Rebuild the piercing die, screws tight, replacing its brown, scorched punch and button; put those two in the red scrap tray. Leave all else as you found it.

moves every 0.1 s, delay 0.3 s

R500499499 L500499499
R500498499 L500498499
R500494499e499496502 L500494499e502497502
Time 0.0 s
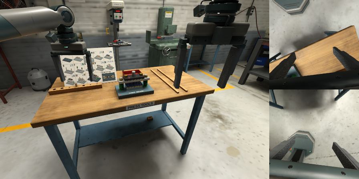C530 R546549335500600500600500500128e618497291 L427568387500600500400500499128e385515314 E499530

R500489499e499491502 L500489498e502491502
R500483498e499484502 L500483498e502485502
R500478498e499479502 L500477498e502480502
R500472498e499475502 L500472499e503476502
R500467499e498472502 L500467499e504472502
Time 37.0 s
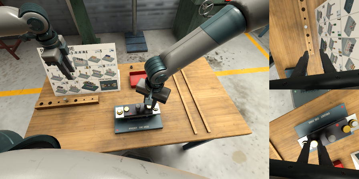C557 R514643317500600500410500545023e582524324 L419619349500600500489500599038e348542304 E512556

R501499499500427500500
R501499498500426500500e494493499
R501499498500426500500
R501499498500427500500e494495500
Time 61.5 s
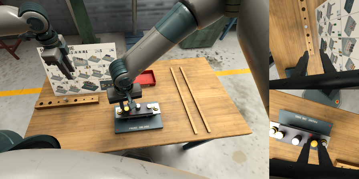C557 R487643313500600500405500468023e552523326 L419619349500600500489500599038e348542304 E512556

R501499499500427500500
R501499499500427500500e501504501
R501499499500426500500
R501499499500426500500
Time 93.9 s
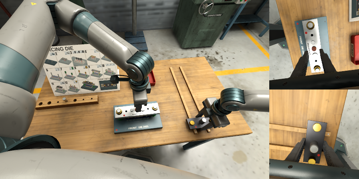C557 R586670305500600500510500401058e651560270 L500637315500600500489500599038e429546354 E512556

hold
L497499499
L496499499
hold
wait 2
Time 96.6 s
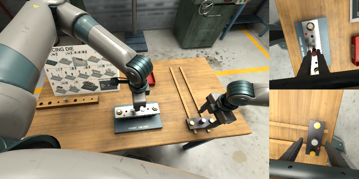C557 R586658306500600501511501401076e653554268 L499639315500600500489500599018e429547355 E512556

L499498499
hold
hold
hold
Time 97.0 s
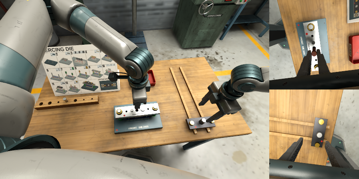C557 R582645310500600500511500401076e651547270 L499633315500600500489500599018e428543354 E512556

hold
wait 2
R497499500
R496499500
hold
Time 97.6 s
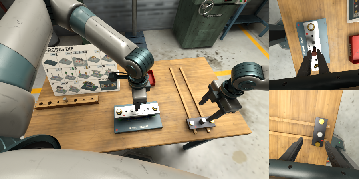C557 R582644311500600500511500401076e651547271 L499633315500600500489500599018e428542354 E512556

hold
hold
L499489502499500501500
L499480508499500503500
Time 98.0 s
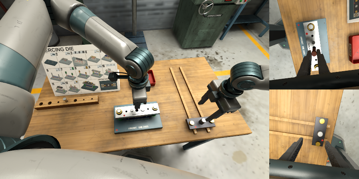C557 R581644311500600500511500401076e651547271 L499633315500600500489500599018e428542354 E512556

L500478524499500505500
L501484540499500507500
L501492557499500508500e501490498
L501496567499500509500
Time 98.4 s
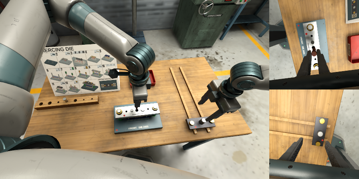C557 R581644311500600500511500401076e651547271 L499630316498600500489500599018e428541354 E512556

L502498573500500510500
R499498499 L502498574500500510500
Re499496502 L502498574500500510500
L502498574500500510500
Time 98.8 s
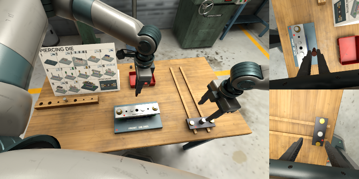C557 R581644311500600500511500401076e651547271 L500627335488599497489501599018e428536354 E512556

L502498575501500510500
L502500573501500510500e541508501
L501504566501500510500e543511500
L501511555501500508500e539515499
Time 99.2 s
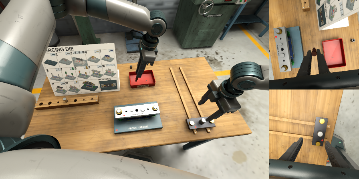C557 R581644311500600500511500401076e651546271 L501627356479598496489502599018e433537354 E512556

L501527537e531525500
L500542520e521530500
L499549507
L498545501
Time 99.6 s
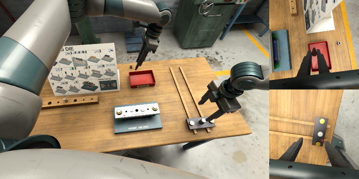C557 R581644311500600500511500401076e650546271 L502629380467594495488501599018e446540354 E512556

L499529499
L499515498
hold
hold
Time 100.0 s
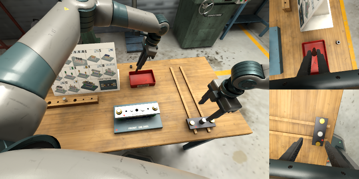C557 R581643310500600500511500401076e651546271 L502643383466594496488500599018e451549354 E512556

hold
hold
L499510498500500500508
L499522498
L499534497
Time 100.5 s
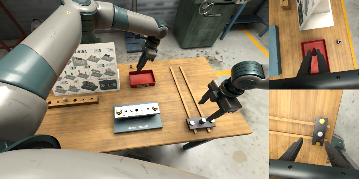C557 R581643311500600500511500401076e651546271 L502645383466594496488500599018e451551354 E512556

L499538498
L500534499500500500500
L503526500e514519496
L508518500
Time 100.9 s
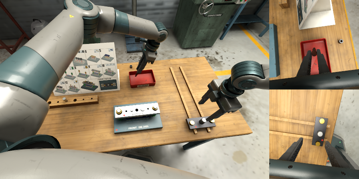C557 R581643311500600500511500401076e651546271 L502651383466594496488500599018e452555354 E512556

L514513500
L516514500
L516517501500500500508
L513519501
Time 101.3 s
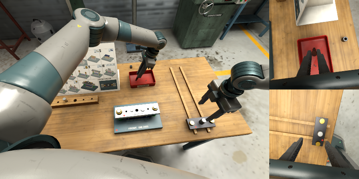C557 R581643310500600500511500401076e651546271 L503661383466594495488501599018e456563353 E512556

L510518501
L507516500
L504513499
L501508499
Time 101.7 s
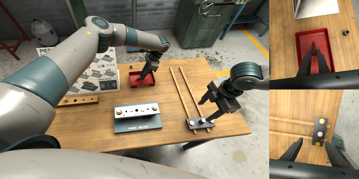C557 R581644311500600500511500401076e650546272 L509667384465594495488501599019e463568351 E512556

hold
L499501499
hold
hold
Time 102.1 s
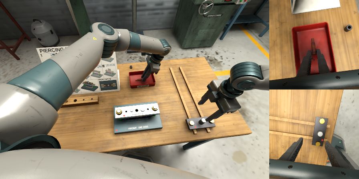C557 R581644311500600500511500401076e650546272 L511672384466594495488501599019e466572349 E512556

hold
L499499499501500500518
hold
hold
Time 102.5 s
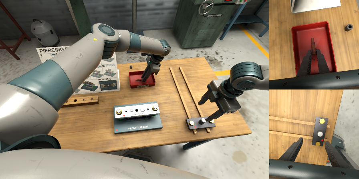C557 R581644311500600500511500401076e650546272 L511672384466594495488501599018e466572349 E512556

hold
L501493499500500499500
L505481500500500498500
R492499499 L508466499500500497500e497477504
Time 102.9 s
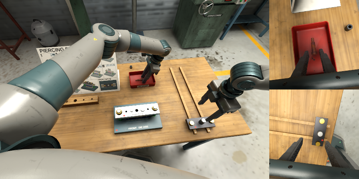C557 R581644311500600500511500401076e650546272 L511672384466594496488500599036e466572349 E512556

R480497500 L508453497500500496500
R462496501 L498447491500500495500
R444494502e466499553 L482449484500500495500
R431493503e454499564 L465454476500500495500
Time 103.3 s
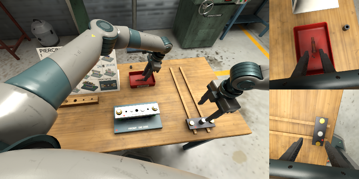C557 R580644311500600500511500401076e650546272 L513666384468595496488500599036e465569350 E512556

R424492503e447498567 L454457471500500495500
R422492502e441499565 L448458468500499494500
R423492502 L447458466500500494500
R424493502 L446459465500500495500e428468494
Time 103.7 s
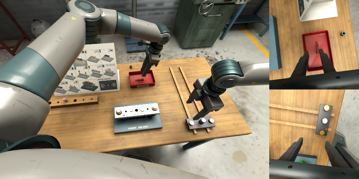C557 R563642312500600500511500401076e641546286 L507650379473596497489500599036e453556354 E512556

R424494502 L444461466499500495500e428471489
R423495502 L441465468499500495500e425476484
R423496502 L437471471499500495500e422483479
R424496503 L434478474500500495500e421489474
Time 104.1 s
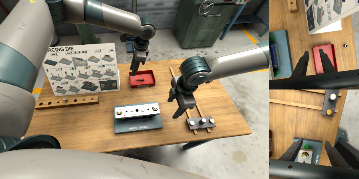C557 R539640313500600500511500401076e622545307 L491637369479598499489499599036e429544354 E512556

R427496503 L431485477500499495500e422495469
R439499502 L430491479500499495500e420500463
R456505500 L429495481500500495500e420506457
R475508500 L429498482499500495500e424509452
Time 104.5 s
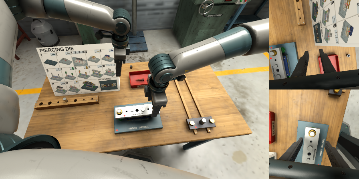C557 R514639314501600500511500401076e597546322 L471627360486599499489499599036e404537348 E512556

L430499483500500495500e427510446
L430499484500500495500
L430499483500500495500
L435499484500500496500
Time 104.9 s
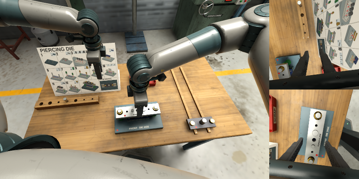C557 R500640315501600500511500401076e581548327 L448626355492600499489500599036e378537335 E512556

R500499498 L445499487500500496500
L461499491
L479499495
hold
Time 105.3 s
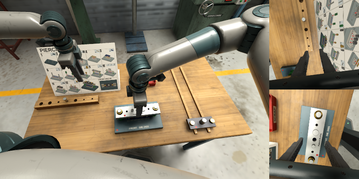C557 R500640315500600500511500401076e580549328 L426626350499600500489500599036e355542314 E512556

hold
hold
hold
hold
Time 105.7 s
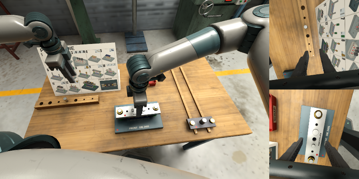C557 R500640315500600500511500401076e581549328 L418626349500600499489501599036e348545304 E512556

hold
R502499498 L502499498
L503498498
hold
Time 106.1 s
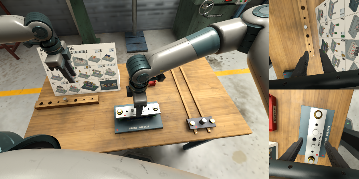C557 R500640315500600500511500401076e580549328 L418626349500600499489501599036e348545304 E512556

hold
L501499498
hold
hold
